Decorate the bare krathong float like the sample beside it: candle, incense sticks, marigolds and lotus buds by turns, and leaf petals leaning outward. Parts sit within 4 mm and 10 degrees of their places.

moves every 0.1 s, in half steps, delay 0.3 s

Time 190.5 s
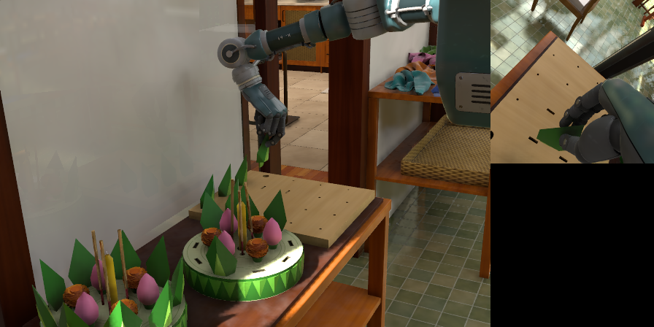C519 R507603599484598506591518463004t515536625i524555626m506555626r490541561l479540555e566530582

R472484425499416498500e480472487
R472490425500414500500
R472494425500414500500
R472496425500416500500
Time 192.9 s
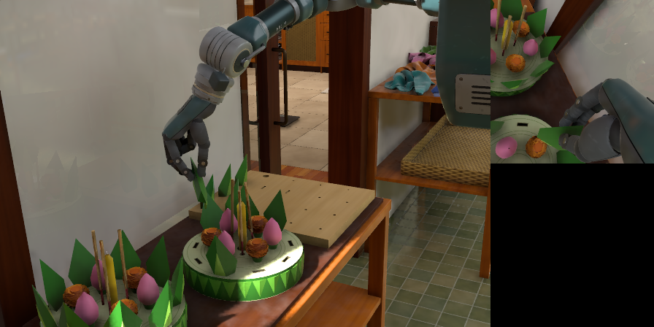C519 R471594504517598505405517474004t516536625i524555626m506555626r491541561l479540555e545517565

R497564486
R503542496
R503518496499500503500
Rt500506498
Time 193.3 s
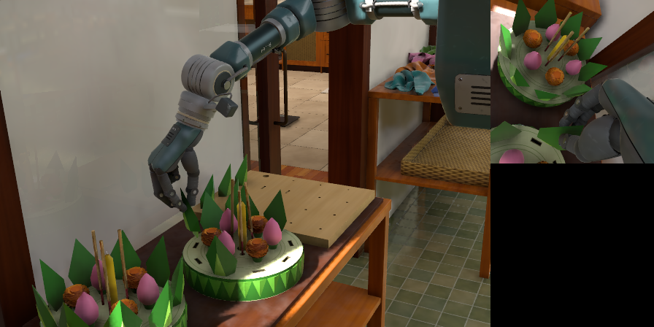C519 R469608498516598509414518453004t516536625i524555626m506555626r491541561l479540555e540527559

hold
hold
hold
hold
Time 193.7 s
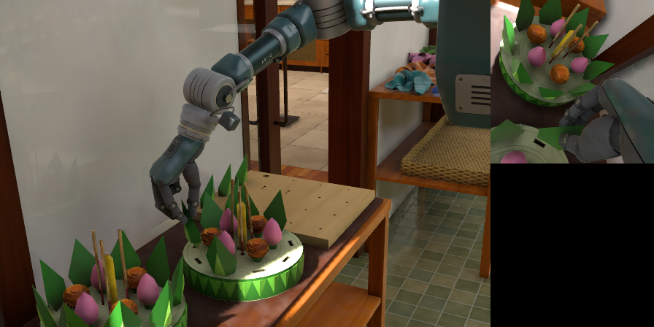C519 R469609498515599508414517453003t515536625i524555626m506555626r491541561l479540555e540529559

R502500499
hold
hold
R501500497
hold
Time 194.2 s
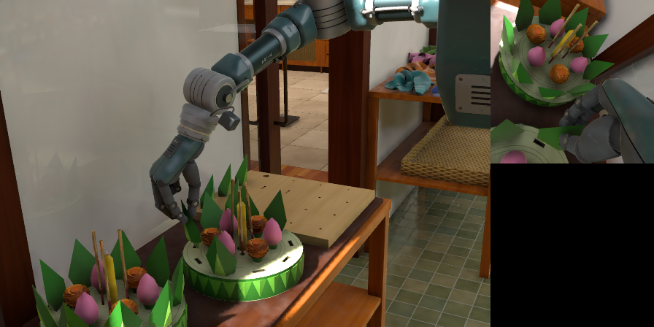C519 R469609499515599508414517453003t515536625i524555626m506555626r491541561l479540555e540529559

R501502497
R504512498
R504526498501500497500
R504532498
R503530496
R501528497
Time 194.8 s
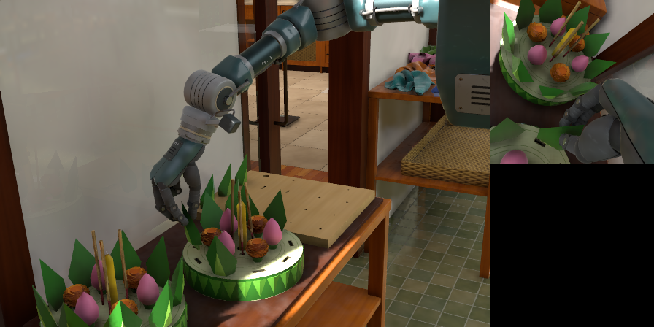C519 R469612499515598508414518453003t515536625i524555626m506555626r491541561l479540555e540530559

R501526497
R501524497
R501522497
R501514497
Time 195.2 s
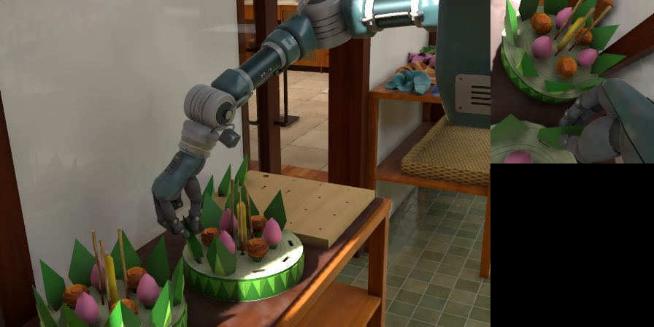C519 R469618499516598508414518453003t515536625i524555626m506555626r491541561l479540555e540534558

hold
hold
Rt500504499i500498499m500498499
R503502496t500501500i500499500m500499500
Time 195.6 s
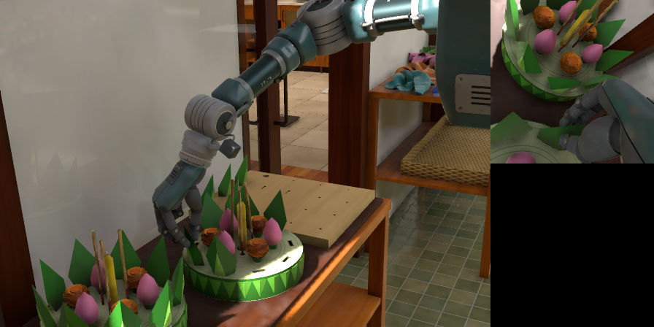C519 R469621499516598508414518453003t515537625i524555626m506555626r491541561l479540555e539536557

Rt500499500i500501500m500501500
R503500496t500499500i500501500m500502500
R502498499t500498500i500502500m500502500
Rt500498500i500503500m500503500
R501496497t500495500i499507500m500506500r500500501l500500501
R501490497t500490500i500511500m500511500r500500502l500500502
R501466497t500492500r500499503l500499503e500478504
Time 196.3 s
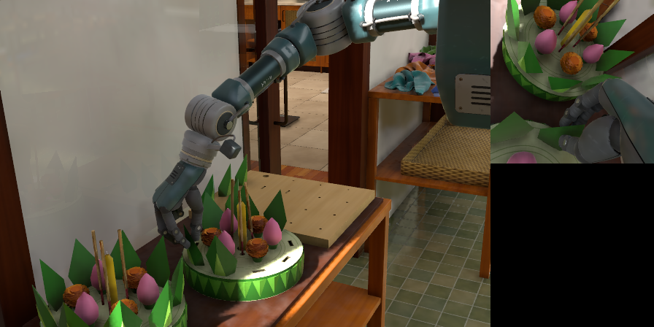C519 R469621499516598508414518453008t515534625i524557626m506557626r491541561l479540555e539536557

R501440497r500499503e503460510
R501412502t500499499i500502499l500499502e505448515
R505402515498504501500r499500502e515442526
R515422553497514504500l500500501e541456551
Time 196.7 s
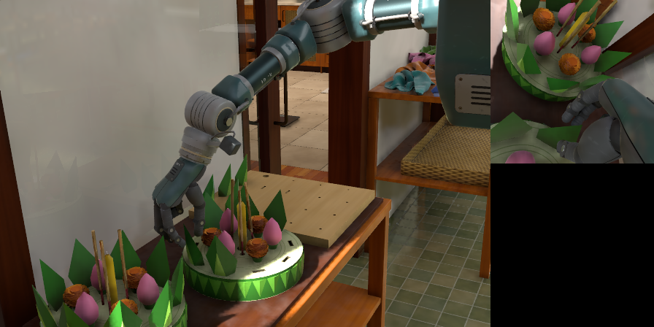C519 R469616499516598508414518453027t515526625i524567626m506567626r491540564l479539557e540531558

R524458593497524508500e563476569
R529488617495530509500e574492573
R531504621495532509500e578498567
R529508617498532510500
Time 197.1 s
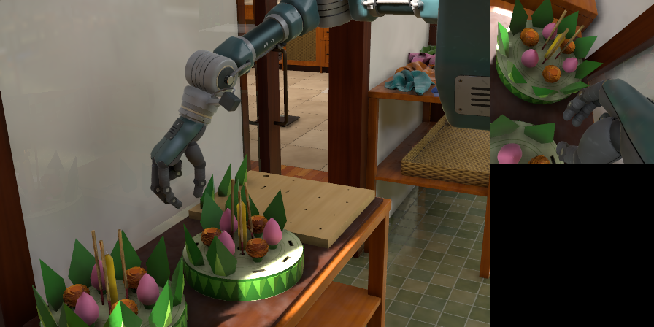C519 R471599506514599506410516458028t515525624i524568625m506568626r490540566l478539559e548522568

R530510615498530510500
R530510615498530510500
R531512616500532509500
R531510616503532510500
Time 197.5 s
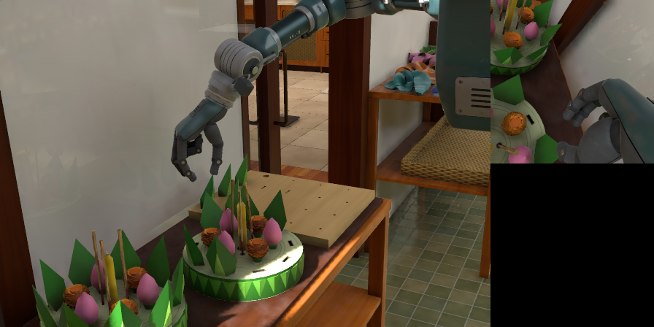C519 R476600532507600501402507480028t515525624i524568625m506568626r490540566l478539559e565522581

R529510617503530510500
R530510615501530511500
R528508615501532511500e557508516
R530510615503532510500
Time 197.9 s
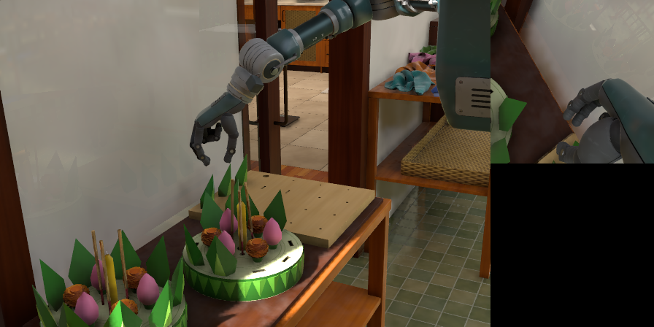C519 R482602558500600500400500503028t515525624i524568625m506568626r490540566l478539559e581525589

R528510615504532509500
R530510615505532511500
R527510614505530511500
R526520603506528508500
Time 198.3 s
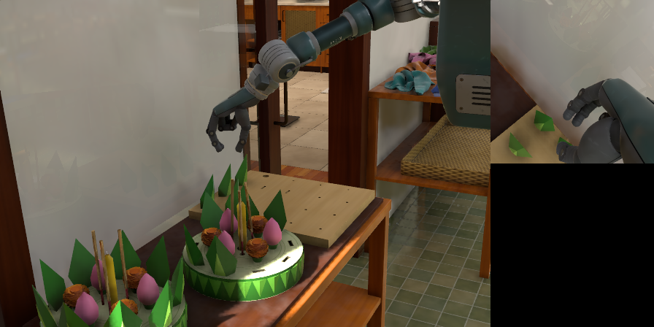C519 R488605586492600502404492528028t515525624i524568625m506568626r490540566l478539559e592527592

R521530583505522506500
R514540547504514503500
R505540515
R500524496501500502500
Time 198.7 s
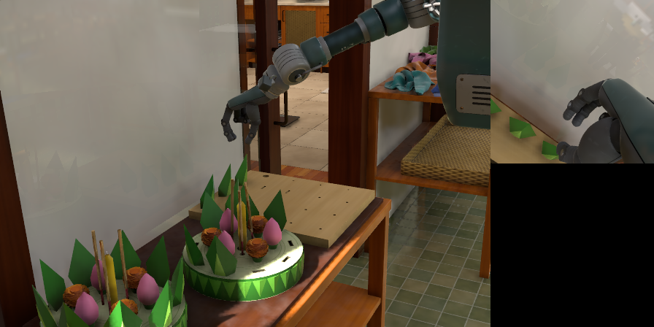C519 R493608607487599507412485545028t515525624i524568625m506568626r490540566l478539559e598532592

R500508496
hold
hold
R500524496500502500500t500502500i500498500m500497499
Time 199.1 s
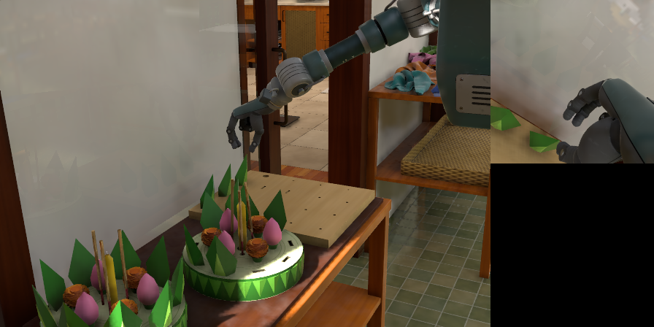C519 R494615611486599508414484548028t515525624i524568625m506568626r490540566l478539559e598535592

R500550496i499500500
R500560496t501511498i499496499m500494498r500500498l501500499
R501548497t500499500i500500501m501500500r501500500l501500500
R501528497t501507498i500496499m500497499r500500499l501500499
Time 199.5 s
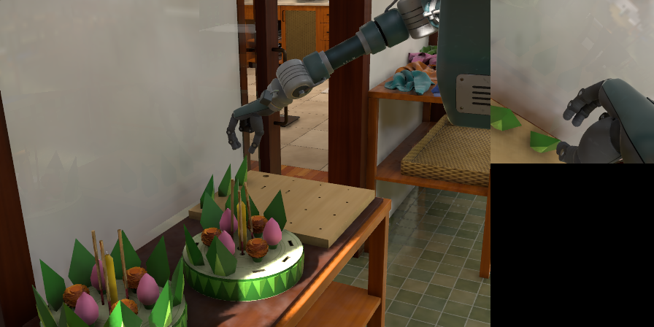C519 R494619611486599508414484549026t515526624i524568625m506567625r490540566l478539559e596538591

Rt500497501i501500501m500502501r500500501l500500501
Rt500502500i500499500m500499500
Rt500507498i500497499m500496499r500501498l500500499
Rt500498501i500499500m500501501r500500501l500500501
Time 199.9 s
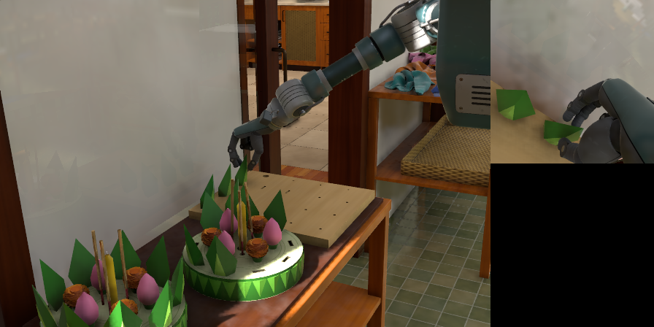C519 R494627611486599508414484549018t515532623i523565625m506564624r490540565l479539559e594542590

Ri500501500m500502501r500500501
Rt500499502i500498501m500497501l500500501
Ri500496500
Rt500505500i500496500m500495500
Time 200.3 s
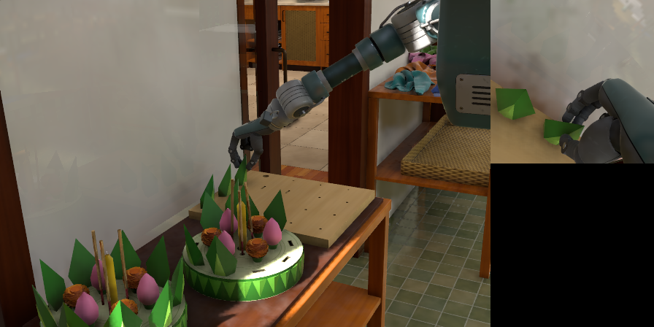C519 R494627611486599508414484549018t515531624i524564625m506564625r490540566l478539560e594542590

Rt500505500i500495500m500495500
Rt500505500i500496500m500495500
Rt499500500i500495500m500499500
Rt500502499i500498500m500498499
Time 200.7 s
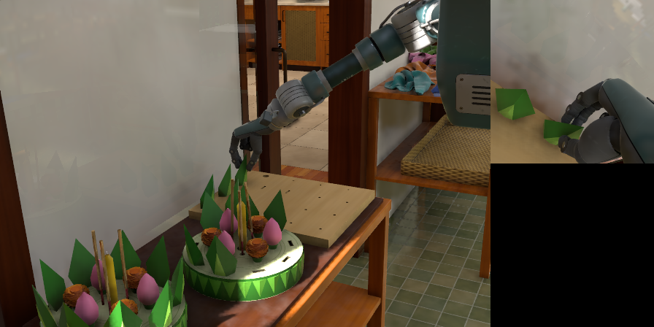C519 R494627611486599508414484549010t515535625i524560625m506559626r490540566l478539560e594542590

Rt500507498i500498499m500497498r500500499l501500499
R501486497i500500499r500500497l501500497
R502464495e503474505
R502436495i499498499r500500497
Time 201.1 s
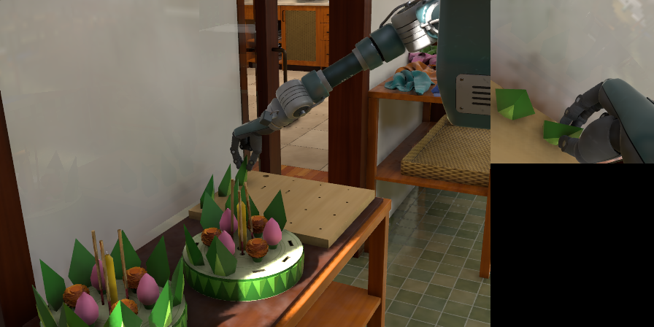C519 R494627611486599508414484549008t515534625i524557626m507557626r490540566l478539560e595542590

R502410495r500501498l500501498
R501402475500504500500
R504406440500510500500
R506424408499514498500
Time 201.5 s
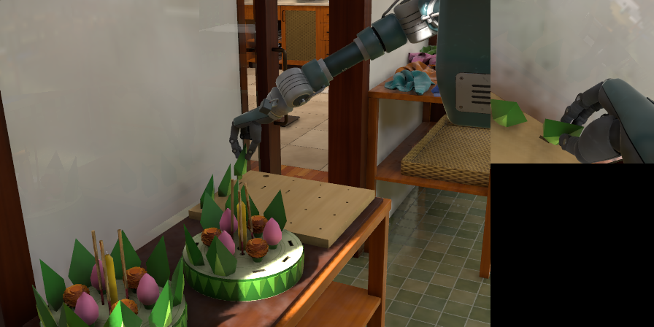C519 R494615611486599508414483549007t515536625i524558625m507557625r490540563l479539557e597535592

R505442388499518498500
R505456379500520500500r500500499l500500499e477494498
R506462377500520500500e460494495
R506464377500520500500e445494492
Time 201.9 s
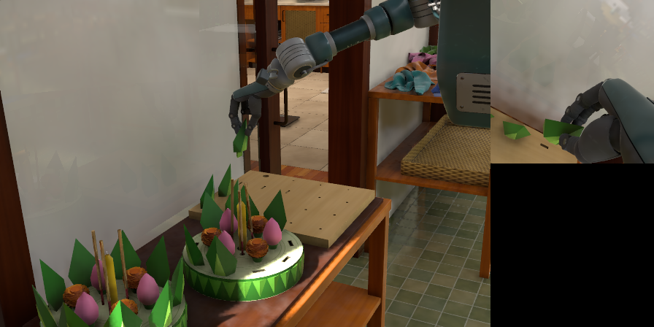C519 R495599594487599509419484557007t515536625i524558625m507557625r490541562l479540556e600530593

R506466377501520497500
R506464377501520497500
R507466374499520498500
R507466374500520500500
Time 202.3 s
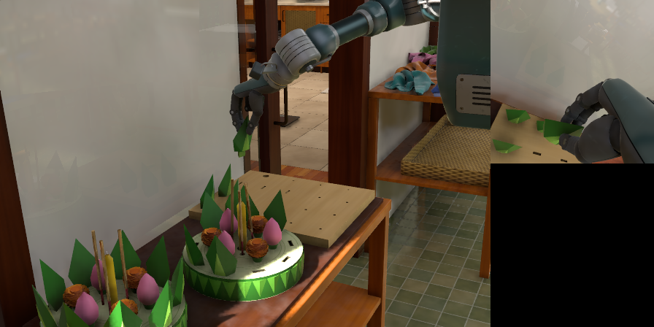C519 R496591569488599512429483568006t515536625i524558625m507557625r490541561l478540555e589529591

R507466374500520500500e391488451
R504464373499520498500e382456438
R504464373499520498500
R504466373500520500500
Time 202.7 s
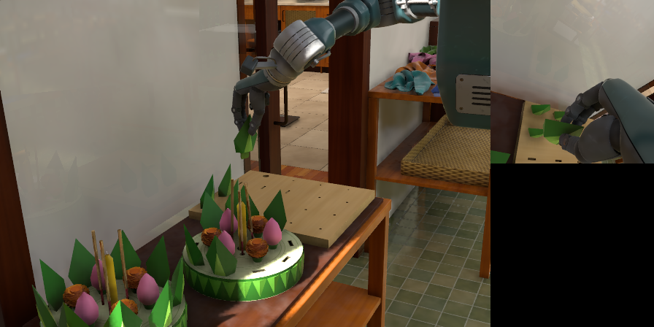C519 R498583544490599513439483578006t515536625i524558625m507557625r490541561l478540555e569528584

R509472373499520498500
R507474374499520498500e405342362
R507482374500522500500e418326344
R509498375503526501500e430430358
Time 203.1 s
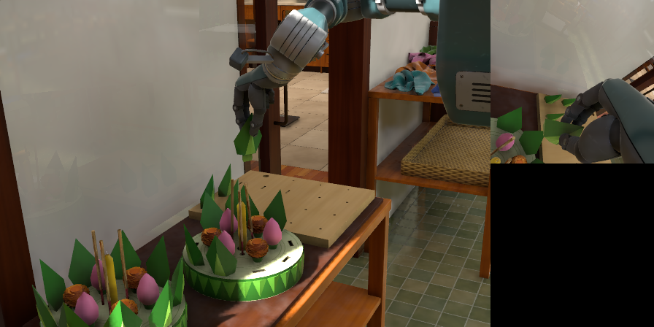C519 R500576518492599514451484586006t515536625i524558625m507557625r490541561l478540555e545523566

R509528377500520500500e439554394
R506564412499514498500e455592426
R503596452499510498500e472594449
R504614480
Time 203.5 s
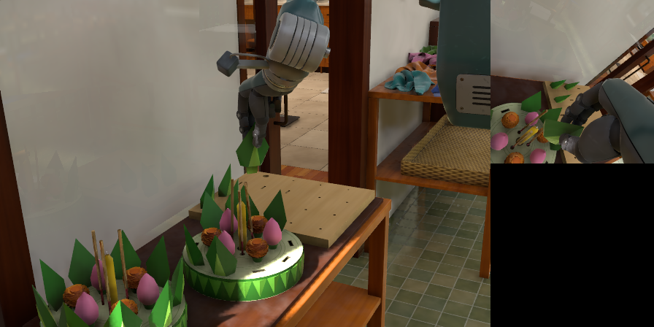C519 R501577492494599516464483592006t515536625i524558625m507557625r490541561l478540555e530508538

R504614494498500501500
R504594498e508606503
R504568498e514600515
R505542502e512558510
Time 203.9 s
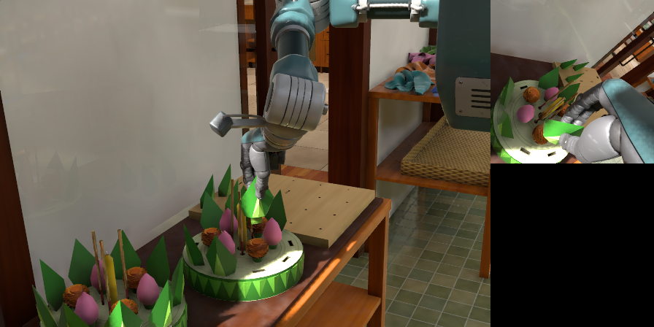C519 R502599485495599516469484593006t515536625i524558625m507557625r490541561l478540555e525526529

R503516501e504518504
R502504499
hold
hold
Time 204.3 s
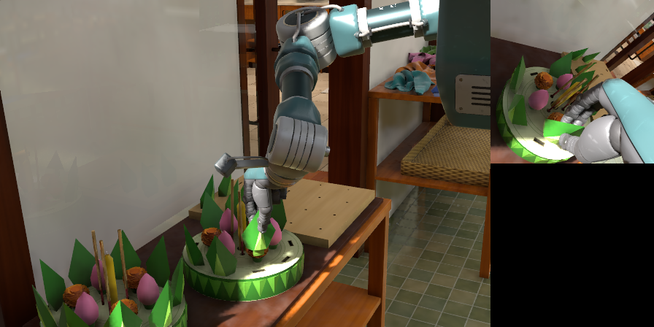C519 R502609485495599515468484593006t515536625i524558625m507557625r490541561l478540555e527540530

R499512498504500498500
R498526496505498497500e502520490
R499532494e505530493
R501530497e507532496
R504528498e508530498
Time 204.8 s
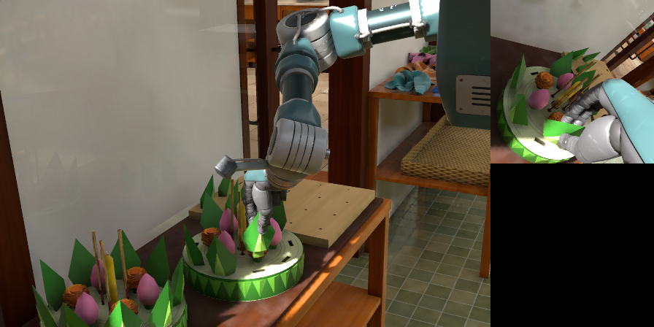C519 R502611485496599517468483593006t515536625i524558625m507557625r490541561l478540555e527542529

R503528501e509528500
R502526499e509528500
R502522499e509526500
R502512499500500500500
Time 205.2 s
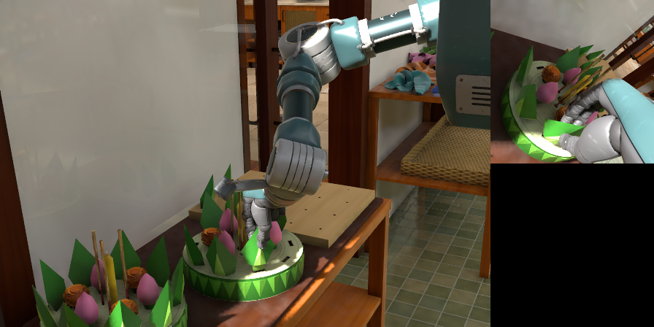C519 R502617485496598517467482593006t515536625i524558625m507557625r490541561l478540555e529548528

hold
hold
R501502497t501503499i500498500
Rt500501500i500499500m500499500
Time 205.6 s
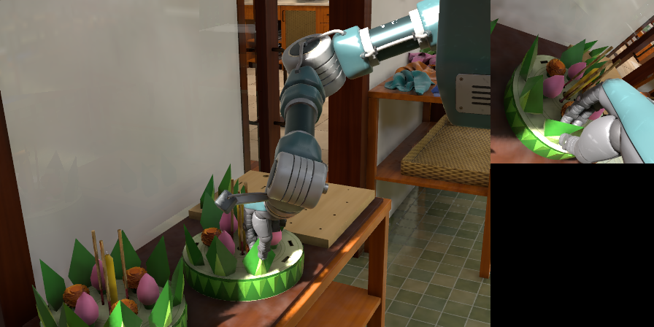C519 R502621485496598517467482593006t515536625i523558625m507557625r490541561l478540555e530552528

Rt500499500i500501500m500501500
R502500499t500499500i500502500m500502500
R502498499t500498500i500503500m500503500
Rt500498500i500503500m500503500
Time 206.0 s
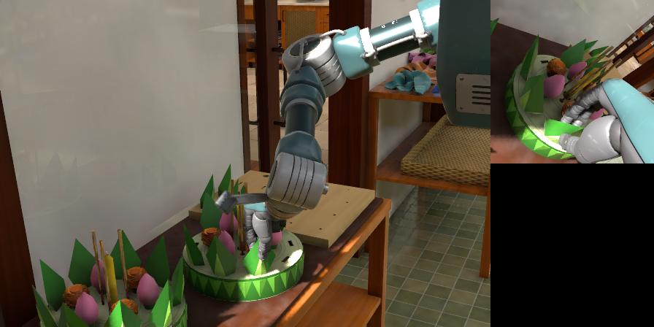C519 R502621485496598517467482593007t515536625i524558625m507557625r490541561l478540555e530552528

R502496499t500494500i500506500m500506500r500500501l500500501
R502490499t500491500i500508500m500509500r500500502l500500502
R502464499i500506500r500499503e487462502
R499436498r500499503l500500502e479428502
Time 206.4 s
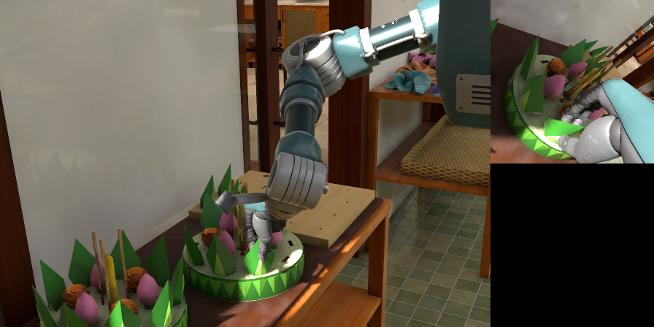C519 R502621485496598517467482593013t515533625i524561625m507560625r490541561l478540555e530552528

R499404498r500500502e477400503
R501384502r500500502l500500502e483386506
R498380523500496500500e498392532
R494396552498490501500
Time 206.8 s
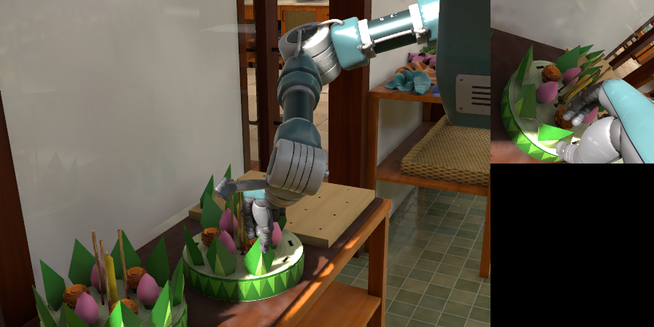C519 R501612485496598517467482593028t515525625i524568625m507569625r490540564l478540557e527539529

R490434588497484504500l501499501
R486470616498478505500e552420606
R483498629496476506500e566426606
R485512628496474506500
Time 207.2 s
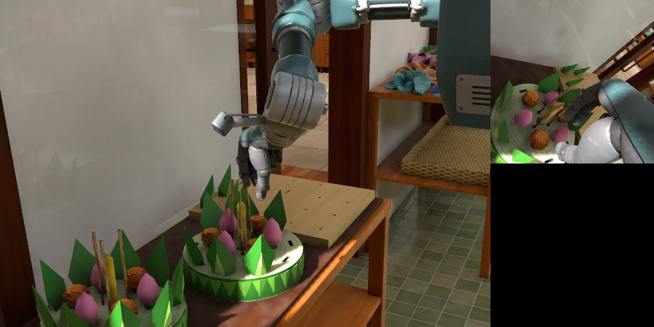C519 R500589492494599516463483591029t515525625i524568625m507569625r490540566l478540559e529519541

R486520625496474504500e588488610
R484522626496474504500e597504606
R484524626496474506500e602506594
R484524626496476506500e604506580
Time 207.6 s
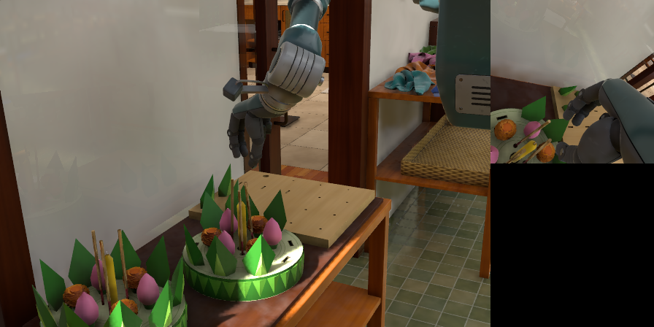C519 R496589523487599511445484582029t515525625i524568625m507569625r490540566l479539559e545509564

R482524625496476506500
R482522625496474506500e605526559
R483522627496474506500e610546555
R483524629496476504500e599558542
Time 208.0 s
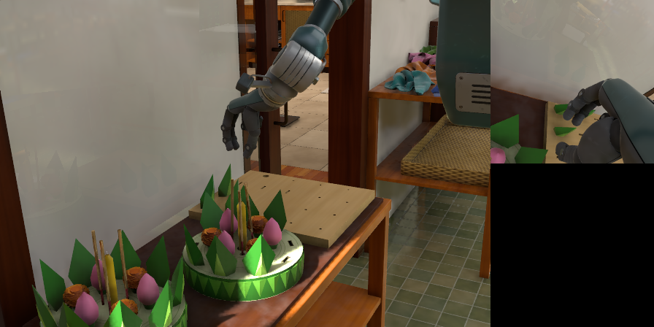C519 R492594547483598506434484573029t515525625i524568625m507569625r490540566l479539559e567510582

R482524630496476504500e579550528
R482528625496476504500e555538515
R483544605496480504500e524540508
R487560578496484504500e500548500
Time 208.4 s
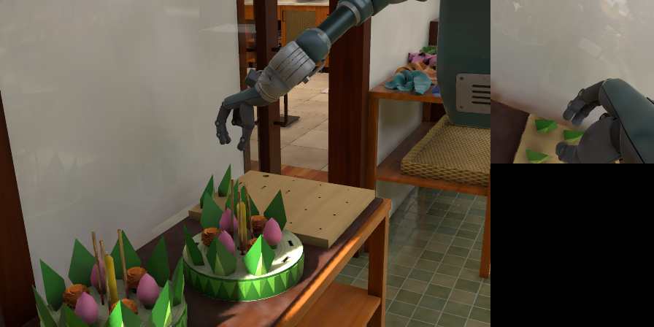C519 R488599574480598499421484560029t515525625i524568625m507569625r490540566l479539559e587519591

R493562544
R497554513
R500530496
hold
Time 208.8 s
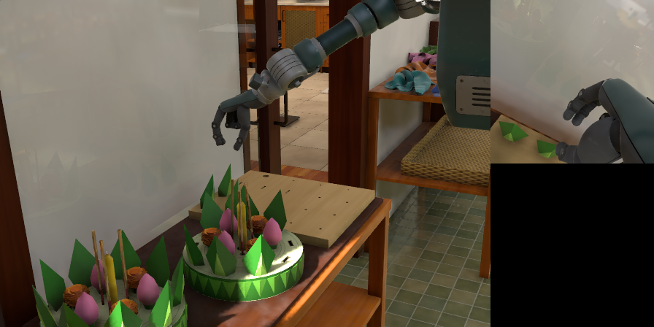C519 R485609594478597493414484548029t515525625i524568625m507569625r490540566l479539559e590527591

hold
R497526495t500503500i500498500m499497500
R495552494500502500500t500505499i500499500m499498500
R497560495t501511497i500496499m500495498r500501498l500500499
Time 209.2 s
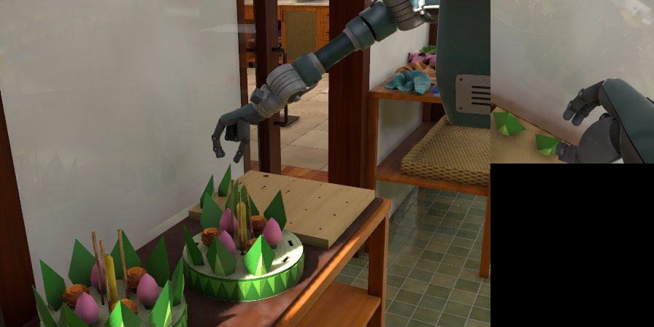C519 R485615595478597493414484549029t515525625i524568625m507569625r490540566l479539559e589530591

R501548497t500502500i500499500m500499500r499500500l500500501
R503528496t500505499i500497499m500497499r500500499l500500499
Rt499496501i500500501m500500501r500500501l500500501
hold
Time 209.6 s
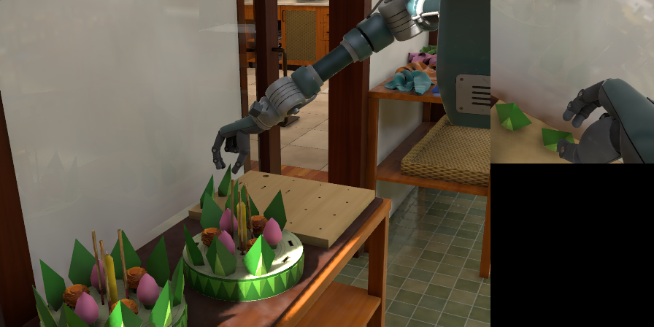C519 R484626594478597493414484549017t516533623i524565625m506565624r490540565l479539559e587538589

Rm500501501
Rt500501501i500497500m500498501
Rt500504500i500494500m500495500
Rt500505500i500494500m500494500
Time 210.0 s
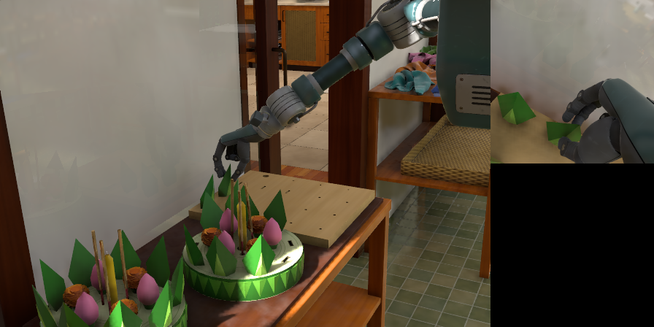C519 R484627594477597493415484549021t515529624i524566626m506565625r490540566l479539560e587539589

Rt500505500i500494500m500494500
Rt500504500i500494500m500495500
Rt500504500i500494500m500494500
Rt500502499i500498499m500498499
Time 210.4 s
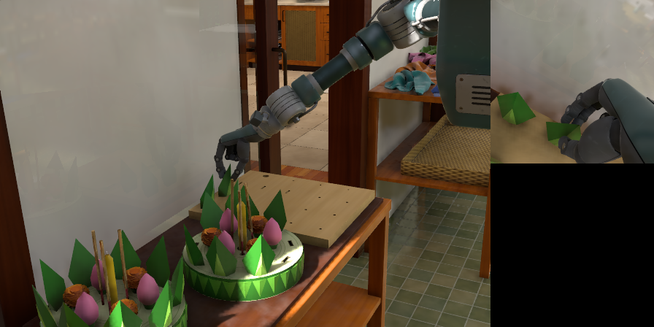C519 R484627594477597493415484549010t515534624i524559626m506559626r490540566l479539560e587539589

Rt501506498i499498498m500498498r500500499l500500498
R501496497r500500497
R500474496t501507498i499497499m500497499l501500497
R500446496t500506499r500500497
